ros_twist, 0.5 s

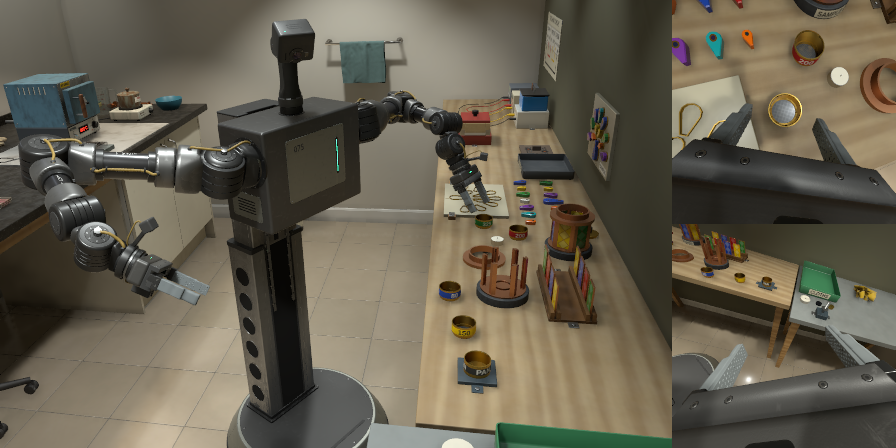R 312 -523 1106, 73 51 -46, 68 -62 39, 110. L 317 544 922, 53 4 -85, 7 -100 0, 85. Base. Camera 1164 -1028 1673, -63 66 -42, 74 67 -5

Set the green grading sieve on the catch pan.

right_twist: {linear: {x: 0.000, y: 0.000, z: 0.000}, angular: {x: 0.00, y: 0.00, z: 0.00}}
right_gripper: {position: 0.110}
left_twist: {linear: {x: 0.029, y: -0.001, z: -0.058}, angular: {x: 0.00, y: 0.00, z: 0.00}}
left_gripper: {position: 0.085}
cmd_vel: {linear: {x: 0.000, y: 0.000}, angular: {z: 0.000}}
